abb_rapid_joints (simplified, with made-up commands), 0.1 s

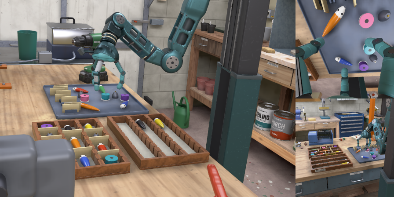R joints -1 11 118 40 -100 137, 445 88 89, 3 9 -100, -47 -88 -9, 99, tips 0 -58 153, 50 29 153, -50 29 153. Torso joints 770. Base. Camera 538 1486 490, -18 -94 -30, -98 16 8
MoveAbsJ [-1.0,10.9,117.7,39.6,-100.3,136.7], v10, fine, tool0;
g_MoveTo 99.2;
Set_thumb [0.0,-58.0,152.8];
Set_index [50.1,28.9,152.9];
Set_middle [-50.1,28.9,152.5];
Set_torso [769.7];
Set_base [0.0,0.0,0.0];

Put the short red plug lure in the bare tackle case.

MoveAbsJ [10.5,13.2,111.2,48.6,-97.7,128.4], v500, fine, tool0;
g_MoveTo 99.6;
Set_thumb [0.0,-58.2,152.8];
Set_index [50.5,29.0,152.8];
Set_middle [-50.6,28.5,153.2];
